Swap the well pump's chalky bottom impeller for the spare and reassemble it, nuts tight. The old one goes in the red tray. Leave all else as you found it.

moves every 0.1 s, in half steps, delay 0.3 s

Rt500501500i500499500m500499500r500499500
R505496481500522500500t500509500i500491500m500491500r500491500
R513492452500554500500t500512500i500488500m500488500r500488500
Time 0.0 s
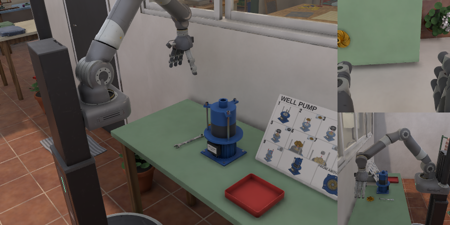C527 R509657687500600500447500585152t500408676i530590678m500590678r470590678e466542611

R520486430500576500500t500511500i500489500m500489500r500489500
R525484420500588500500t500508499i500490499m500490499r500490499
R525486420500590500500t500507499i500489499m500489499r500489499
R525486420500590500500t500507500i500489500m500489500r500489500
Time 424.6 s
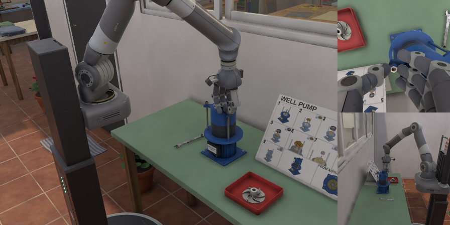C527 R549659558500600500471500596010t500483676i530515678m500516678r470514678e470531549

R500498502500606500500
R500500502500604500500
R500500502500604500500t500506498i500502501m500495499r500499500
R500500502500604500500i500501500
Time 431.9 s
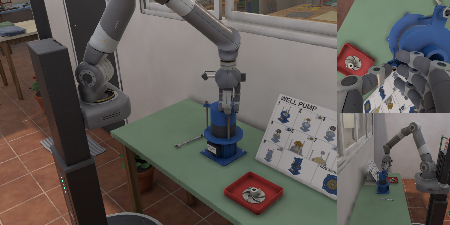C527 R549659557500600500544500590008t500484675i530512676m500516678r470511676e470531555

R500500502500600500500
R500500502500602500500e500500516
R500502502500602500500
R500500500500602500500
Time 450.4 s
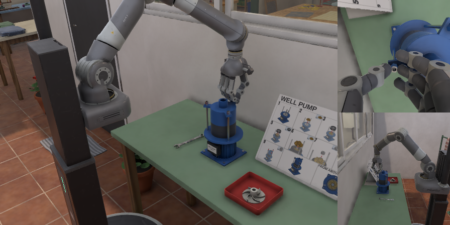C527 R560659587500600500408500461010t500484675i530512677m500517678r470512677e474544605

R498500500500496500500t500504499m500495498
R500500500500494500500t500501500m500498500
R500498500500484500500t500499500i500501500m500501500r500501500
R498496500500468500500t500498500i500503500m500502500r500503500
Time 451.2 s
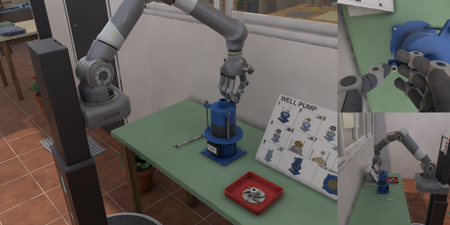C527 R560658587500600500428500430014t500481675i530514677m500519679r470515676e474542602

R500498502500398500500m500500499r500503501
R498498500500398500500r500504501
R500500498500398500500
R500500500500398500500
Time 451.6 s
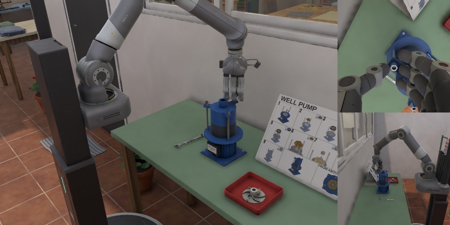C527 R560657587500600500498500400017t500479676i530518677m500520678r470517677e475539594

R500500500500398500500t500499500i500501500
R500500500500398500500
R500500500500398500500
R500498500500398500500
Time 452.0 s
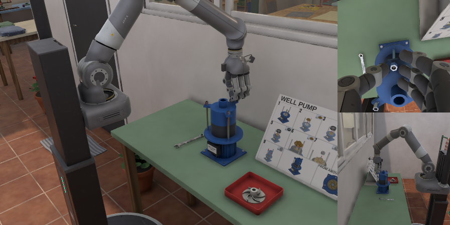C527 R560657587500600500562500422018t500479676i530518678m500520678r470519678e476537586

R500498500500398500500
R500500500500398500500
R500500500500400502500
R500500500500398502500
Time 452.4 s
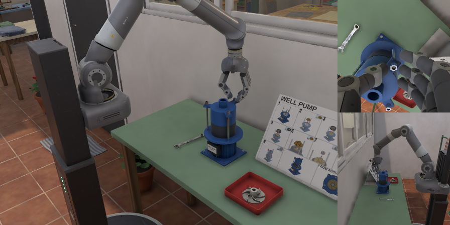C527 R560657587501600500599499489018t500478676i530519678m500520678r470519678e476536580

R500500500500398500500
R500500498500400500500
R498500500500398500500
R500500500500398500500
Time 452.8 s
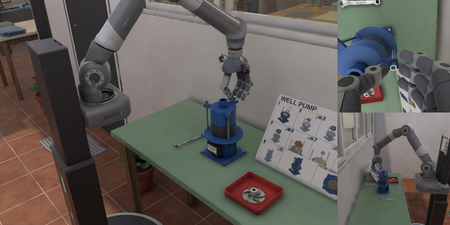C527 R560657587500600500578500562018t500478676i530519678m500520678r470519678e477536574

R500500500500398500500
R500500500500398500500
R500500500500400500500
R500500500500398500500
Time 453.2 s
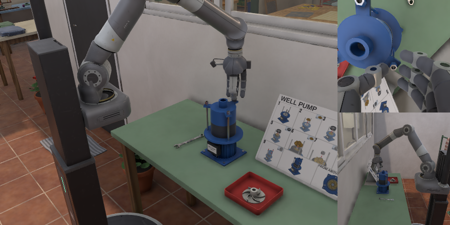C527 R560657587500600500511500599018t500478676i530519678m500520678r470519678e478536568

R500502500500398500500
R500506500500398500500
R500508500500398500500
R500508500500406500500
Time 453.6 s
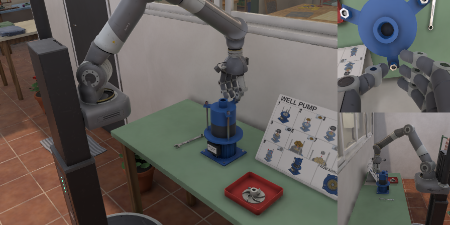C527 R560657587500600500438500579018t500478676i530519678m500520678r470519678e479537562

R500506500500442500500
R500502500500480500500
hold
hold
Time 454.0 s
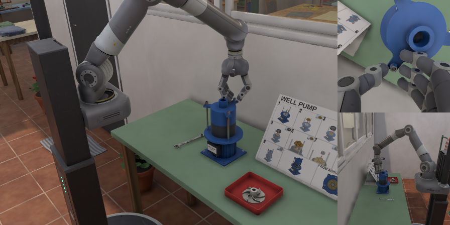C527 R560659587500600500403500526018t500478676i530519678m500520678r470519678e481538557

Ri500500501
hold
Rt500504500i500496500m500496500r500496500
R500500500500502500500i500494499
R500500500500510500500t500504500m500496500r500496500
R500500500500516500500t500504500i500495500m500496500r500496500
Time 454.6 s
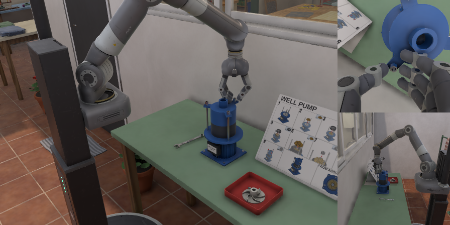C527 R560659587500600500403500525018t500479676i530520678m500519678r470519678e481538557

R500500500500538500500t500501500i500500501m500499500r500500501
R500500500500574500500t500503499i500499500r500499500
R500500500500596500500t500506498i500499499m500497499r500498499
R500500502500602500500t500506497i500498498m500496498
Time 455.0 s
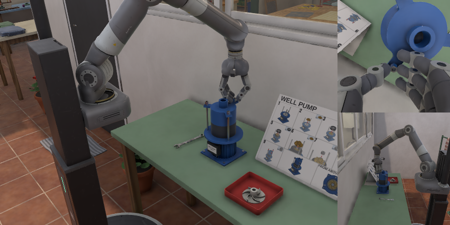C527 R560659587500600500412500547011t500482676i530514678m500516678r470515678e481538559

R498500502500604500500t500507498i500497499m500494499r500497499
R498498500500602500500m500494498
R498498502500602500500t500506498
R500500502500604500500r500498500
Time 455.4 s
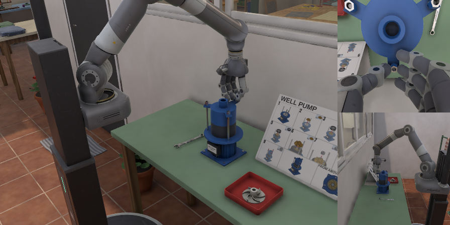C527 R560659587500600500462500592009t500484675i530512677m500516678r470513677e480537564

R500500502500602500500t500507498i500499500
R500498502500602500500
R500500502500602500500m500494498
R500500502500602498500t500507497
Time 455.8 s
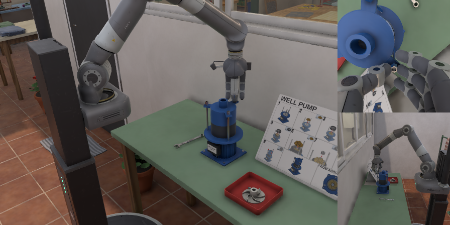C527 R560659586500600500539500592009t500484676i530511677m500516678r470511677e479537570

R500500502500602498500
R500500502500602500500
R502500502500602500500
R502500502500602500500
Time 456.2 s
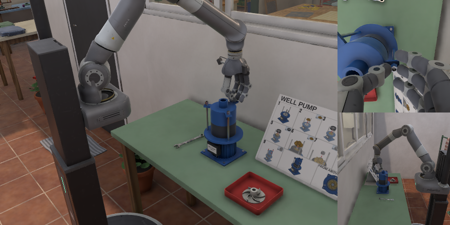C527 R560659587500600500593500538009t500484676i530510677m500516678r470510677e478536576

R502500500500604500500
R502500500500604500500
R502500500500602500500
R502500500500602500500i500499500m500493498
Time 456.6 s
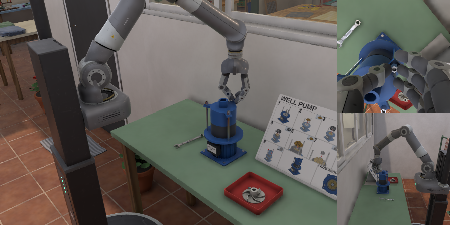C527 R560659587500600500592500460009t500484675i530510677m500516678r470510677e477537583

R502500500500602498500
R500498498498602498500
R500498498500602500500
R500500500500602500500
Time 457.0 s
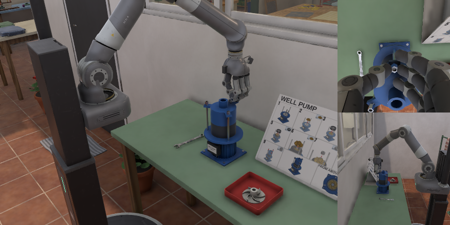C527 R560659587500600500537500407009t500484675i530510677m500516679r470510677e476538590

R500500498500602500500t500506498m500492497e498512531
R500500498500604500500
R500500498500604500500
R500500500500602500500
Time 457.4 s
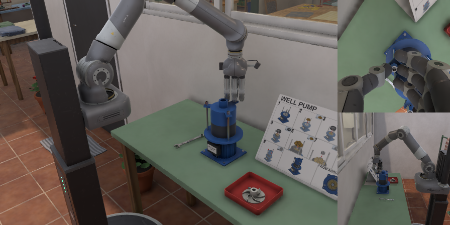C527 R560659587500600500460500408008t500485675i530509677m500516679r470510677e475541597

R498500500500578500500r500499500
R498500500500536500500
hold
hold
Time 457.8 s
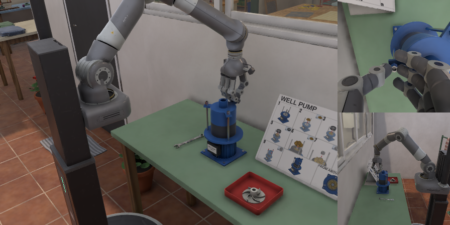C527 R560659587501600500408501460008t500485675i530509677m500516679r470510677e474544605

Rt500505499m500494498
R500500500500494502500t500502499m500498499
R500498500500484502500t500499500i500501500m500501500r500501500
R498496500500468500500t500498500i500503500m500502500r500503500
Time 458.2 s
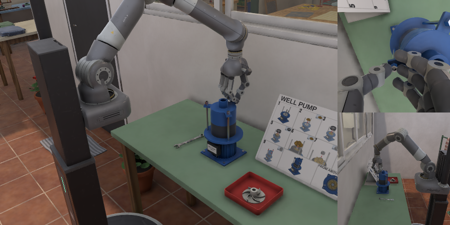C527 R560659587501600500408501461008t500484675i530509677m500516679r470509677e474544606

R498492500500438500500t500496500i500504500m500503500r500504500
R500490498500410500500t500495500i500505500m500504500r500505500
R502492498500396498500i500505500m500503500r500505500
R500498500500394500500t500498500i500505501m500501500r500506501
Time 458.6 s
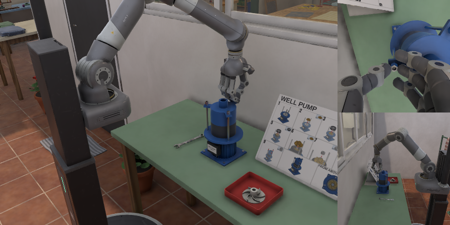C527 R560658587500600500422500437012t500482676i530511677m500518679r470511677e474543602

R500500502500396500500t500499500i500505501
R500500500500396500500m500499499r500504501
R500500498500396500500r500504501
R500498500500394500500r500502500
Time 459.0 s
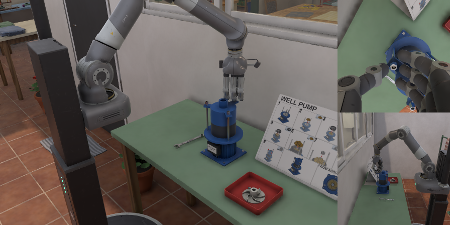C527 R560657587500600500491500400018t500479676i530517677m500521679r470516677e475539594

R500498500500396500500
R500500500500396500500
R500500500500396500500
R500500500500396500500
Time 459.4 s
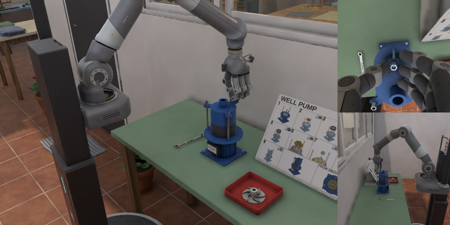C527 R560657587500600500566500424017t500479676i530519678m500519678r470520678e476537586

R500500500500396500500
R500500500500396500500
R500498498500396502500
R498500500500396502500
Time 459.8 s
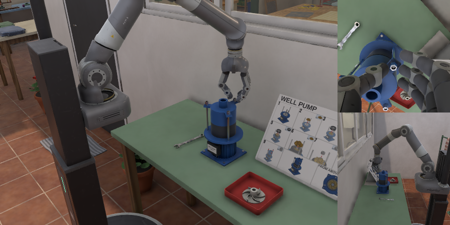C527 R560657587501600500600499495017t500479676i530519678m500519678r470520678e476536580

R500500500500396500500
R500500500500394500500
R500500500500394500500
R500500500500396500500
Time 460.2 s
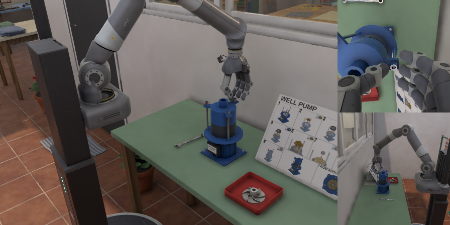C527 R560657587500600500566500575017t500479676i530519678m500520678r470520678e477536573

R500500500500396500500
R500500500500396500500
R500502500500396500500
R500506500500396500500
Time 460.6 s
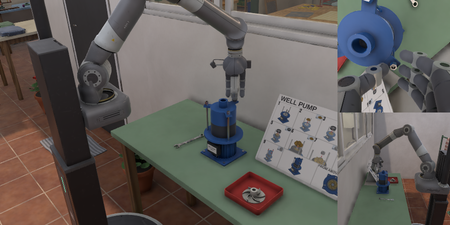C527 R560657587500600500491500600017t500479676i530519678m500520678r470520678e478536567

R500508500500396500500
R500508500500402500500
R500504500500440500500
R500502500500480500500
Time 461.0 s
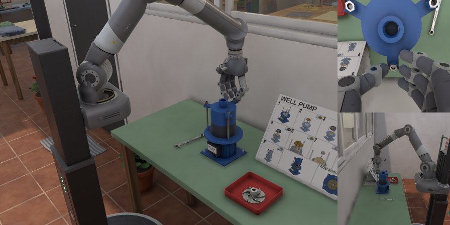C527 R560659587500600500423500563017t500479676i530519678m500520678r470520678e480537561

hold
hold
R500500498500504500500t500504500i500497500m500496500r500497500
R500500498500506500500t500505500i500496500r500496500
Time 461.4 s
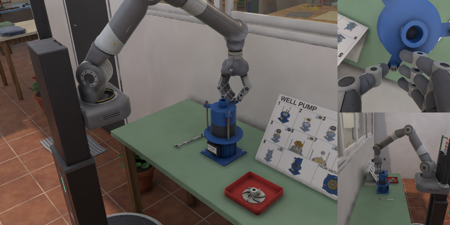C527 R560659587500600500412500548017t500479676i530519678m500520678r470520678e481538559

R500500500500512500500m500496500
R500500502500526500500t500504500i500496500m500495500r500496500
R500498502500556500500t500501500i500501500m500499500r500501500
R500500500500586500500t500503499i500500499r500499500
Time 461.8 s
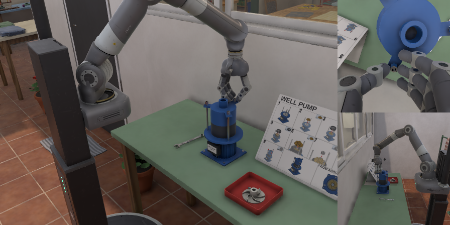C527 R560659587500600500417500555011t500482676i530516678m500516678r470516678e481538560

R500500500500600500500t500507497i500499499m500497498r500499499
R498500500500602500500t500509496i500497499m500495498r500497499
R498500500500602500500
R498498502500602500500r500497499
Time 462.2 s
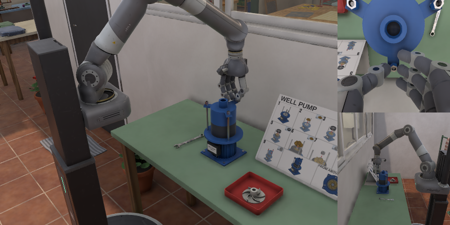C527 R560659587500600500458500591010t500483676i530515677m500516678r470516678e480537564

R498498502500602500500i500498500m500494498
R500500502500602500500i500499500
R500500502500602500500
R500500502500602500500
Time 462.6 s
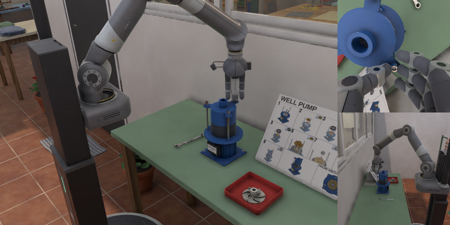C527 R560659586500600500544500590008t500485675i530512677m500516678r470512676e479536570

R500500502500602500500
R500500502500602500500t500506498
R500500502500602500500
R502500502500602498500
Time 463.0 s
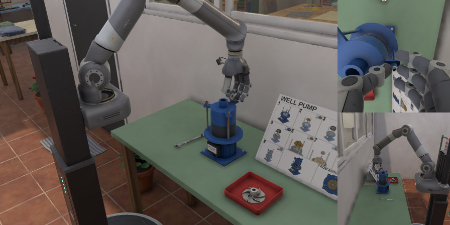C527 R560659586500600500591500542008t500485675i530512677m500516678r470512676e478536576

R502500502500602498500
R502500502500602500500
R502500500500602500500
R502500500500602500500i500499500
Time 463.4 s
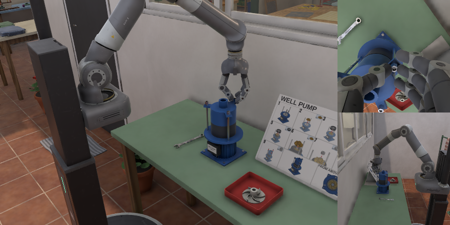C527 R560659587500600500590500456008t500485675i530512677m500516678r470512676e477537583

R502500500500602500500
R502500500500602500500m500493498
R500500500500602498500
R500500498500602500500t500506498
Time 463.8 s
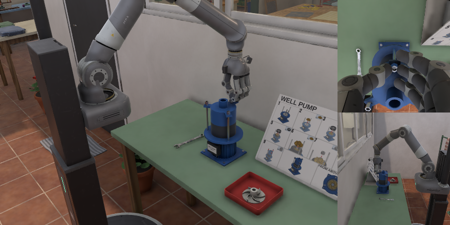C527 R560659587500600500533500406008t500485675i530511677m500516678r470512676e476538590

R500500498500602500500
R500502498498602500500t500506498m500492497
R500502498498602500500
R500502500500602500500
